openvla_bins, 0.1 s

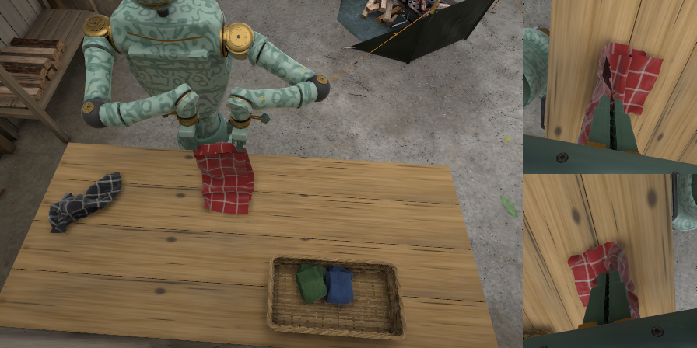R -246 -104 1086, -2 62 78, 5 -78 62, 2. L -77 -96 1081, -7 62 78, -5 78 -62, 3. Base. Camera 1900, 1 -48 -88

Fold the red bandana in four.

128 126 136 133 128 128 10 128 125 135 133 127 128 0 128 128 128
